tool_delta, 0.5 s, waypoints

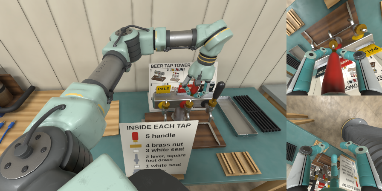R 444 300 -5, 0 100 0, -99 0 -12, 35, tips 0 -25 147, 22 13 147, -22 13 146. L 213 386 447, -4 100 3, -100 -4 -6, 14, tips 0 15 144, 14 -7 145, -13 -7 145. Base. Head 45 42. Camera 669, 0 67 74, 100 0 0

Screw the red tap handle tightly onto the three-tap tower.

R500500500t500500500i500500500m500500500 L502498529500500500486t501497499i493504496m506502497 B500500500
